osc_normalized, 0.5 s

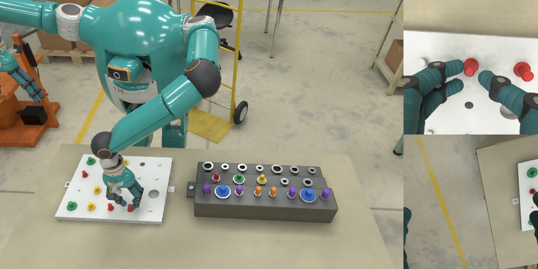R 340 -285 277, 0 0 -100, 0 100 0, 126, tips 0 -75 146, 12 74 147, -12 74 147. L 500 116 47, 4 11 -99, 17 -98 -10, 15, tips 0 17 145, 12 -15 147, -12 -15 146. Base. Camera 960 457 830, -71 -17 -69, -23 97 0

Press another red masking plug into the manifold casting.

[0.000, 0.000, 0.000, 0.000, 0.000, 0.000, -1.00, 0.000, 0.000, 0.000, 0.000, 0.000, 0.000, 0.000, 0.000, 0.000, -0.001, -0.001, -0.039, 0.000, 0.000, 0.000, 0.96, 0.000, -0.017, 0.000, 0.000, 0.018, 0.003, 0.000, 0.033, 0.001, 0.000, 0.000, 0.000]
